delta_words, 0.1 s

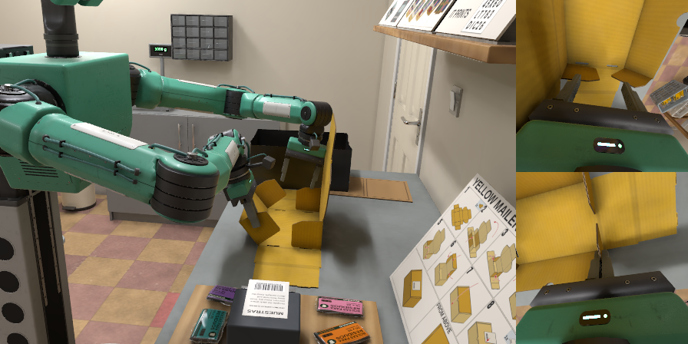R 5 496 1076, 36 93 -4, -14 1 -99, 2. L 130 464 1305, -20 98 3, -97 -20 14, 79. Base. Camera 565, 1 32 95, 100 -2 0

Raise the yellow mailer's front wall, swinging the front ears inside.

R right 12 down 5 near 1 tipaway 1 tipleft 9 close 2 L down 10 away 1 tipleft 2 open 1 B500500500
